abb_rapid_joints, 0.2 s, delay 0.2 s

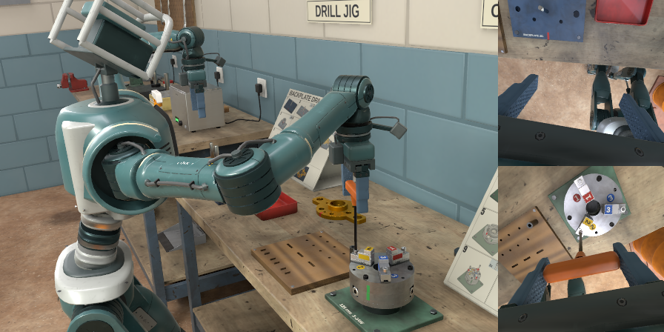R joints 102 60 -84 95 -83 105 -136, 464 -333 234, 1 0 -100, -14 -99 0, 83. L joints 16 123 13 127 -47 93 -143, 269 318 312, 0 0 -100, 0 -100 0, 110. Torso joints 395. Base. Camera 48 -1234 628, 22 93 -31, 97 -25 -7
T_ROB_R: MoveAbsJ [101.7,60.0,-83.7,94.8,-82.8,105.3,-135.7], vmax, fine, tool0;
T_ROB_R: g_MoveTo 83.3;
T_ROB_L: MoveAbsJ [15.7,122.6,13.5,126.7,-46.5,92.9,-142.6], vmax, fine, tool0;
T_ROB_L: g_MoveTo 110.0;
Set_torso [395.2];
Set_base [0.0,0.0,0.0];

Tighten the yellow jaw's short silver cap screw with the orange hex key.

T_ROB_R: MoveAbsJ [101.4,60.1,-83.8,95.1,-83.0,104.9,-129.4], vmax, fine, tool0;
T_ROB_R: g_MoveTo 73.4;
Set_base [0.1,0.1,0.0];
